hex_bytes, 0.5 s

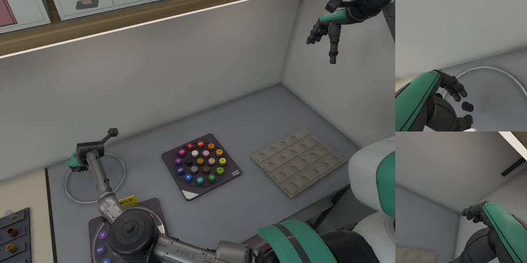R 354 397 689, 0 100 0, -24 0 97, 96, tips 15 -12 123, 21 106 124, 4 106 125, -13 107 122, -28 104 102. L -410 765 531, -1 100 0, 84 0 -54, 32, tips 15 -23 124, 24 -70 125, 6 -70 125, -10 -40 66, -22 -39 59. Base. Camera 821, -2 73 68, 100 3 0

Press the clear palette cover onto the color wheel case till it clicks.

80080080080080080000080080080080080080080080080080080080080080080080A801898800800800C5F7FF7BE80080183880080084A800800800800800800800800800800
